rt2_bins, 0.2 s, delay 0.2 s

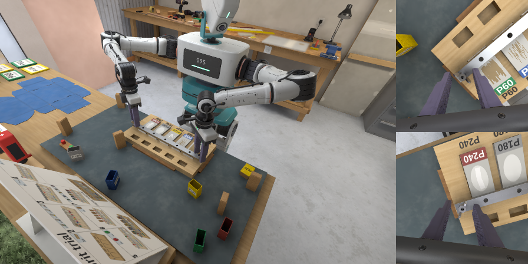R 434 -178 922, 0 0 -100, 44 90 0, 44. L 437 195 922, 0 1 -100, -55 -83 -1, 44. Base. Camera 923 427 1512, -67 -35 -65, -52 85 8

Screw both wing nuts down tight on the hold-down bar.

0 128 128 128 127 129 211 167 128 128 128 128 128 184 167 128 128 128
